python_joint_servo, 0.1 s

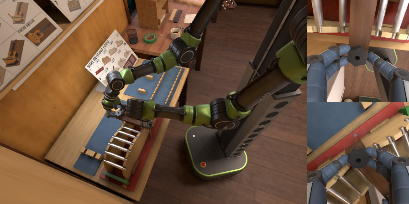R joints -14 28 65 11 -57 162, 672 -57 1020, -5 -2 -100, -87 -49 6, 28, tips 0 -24 145, 12 21 146, -12 22 146. L joints -16 16 83 37 -106 83, 521 34 1020, 3 5 -100, -52 -85 -6, 28, tips 0 24 145, 12 -21 146, -12 -21 146. Torso joints 841. Base. Camera 483 480 1846, -1 -56 -83, -98 17 -10
right.servo_j([-0.245, 0.492, 1.127, 0.189, -1.002, 2.830])
right.gripper.move(0.028)
right.move_thumb(0.000, -0.024, 0.145)
right.move_index(0.012, 0.021, 0.146)
right.move_middle(-0.012, 0.022, 0.146)
left.servo_j([-0.285, 0.281, 1.446, 0.644, -1.845, 1.448])
left.gripper.move(0.028)
left.move_thumb(0.000, 0.024, 0.145)
left.move_index(0.012, -0.021, 0.146)
left.move_middle(-0.012, -0.021, 0.146)
torso.move(0.841)
base.move(0.000, 0.000, 0.000)

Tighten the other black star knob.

right.servo_j([-0.257, 0.484, 1.141, 0.126, -0.988, 2.927])
right.gripper.move(0.031)
right.move_thumb(0.000, -0.025, 0.145)
right.move_index(0.012, 0.024, 0.146)
right.move_middle(-0.012, 0.025, 0.146)
left.servo_j([-0.288, 0.294, 1.428, 0.642, -1.883, 1.396])
left.gripper.move(0.032)
left.move_thumb(0.000, 0.027, 0.145)
left.move_index(0.012, -0.023, 0.146)
left.move_middle(-0.012, -0.023, 0.146)
